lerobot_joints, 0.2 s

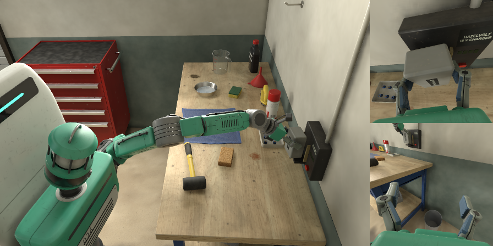R joints 130 85 36 144 -23 14 113, 435 -238 95, 71 69 -12, 68 -72 -12, 116. L joints 130 -12 -48 68 71 -30 145, 765 484 239, 77 28 -57, 35 -94 1, 74. Torso joints 227. Base. Camera 630 -529 1057, -25 76 -61, 96 28 -4
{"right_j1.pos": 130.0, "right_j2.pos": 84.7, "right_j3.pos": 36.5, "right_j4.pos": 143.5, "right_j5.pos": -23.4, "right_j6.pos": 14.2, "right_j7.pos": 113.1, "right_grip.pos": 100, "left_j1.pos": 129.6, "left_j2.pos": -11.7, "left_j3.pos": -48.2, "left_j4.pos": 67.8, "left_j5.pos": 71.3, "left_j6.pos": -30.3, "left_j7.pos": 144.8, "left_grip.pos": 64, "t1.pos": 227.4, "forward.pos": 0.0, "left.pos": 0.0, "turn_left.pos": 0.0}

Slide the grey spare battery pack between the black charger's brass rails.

{"right_j1.pos": 130.1, "right_j2.pos": 85.0, "right_j3.pos": 36.4, "right_j4.pos": 143.6, "right_j5.pos": -23.3, "right_j6.pos": 14.1, "right_j7.pos": 112.9, "right_grip.pos": 100, "left_j1.pos": 128.2, "left_j2.pos": -11.6, "left_j3.pos": -49.2, "left_j4.pos": 65.2, "left_j5.pos": 70.3, "left_j6.pos": -31.1, "left_j7.pos": 147.5, "left_grip.pos": 56, "t1.pos": 227.5, "forward.pos": 0.0, "left.pos": 0.0, "turn_left.pos": 0.0}
